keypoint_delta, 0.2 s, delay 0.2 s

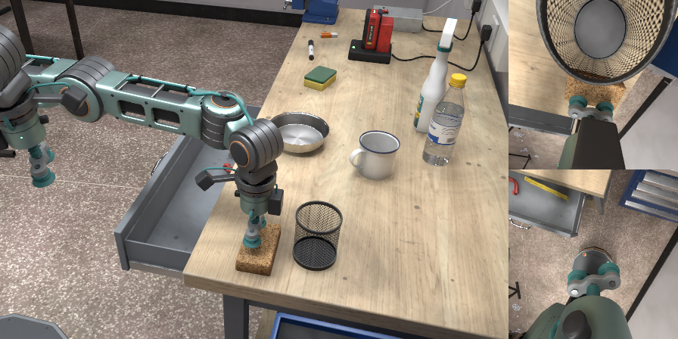R -309 441 583, 7 99 14, 30 11 -95, 40. L 8 623 639, 0 100 -1, -21 0 -98, 0. Camera 826, 1 60 80, 100 -1 0

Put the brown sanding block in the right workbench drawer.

R500500500 L499522501501501499501501499
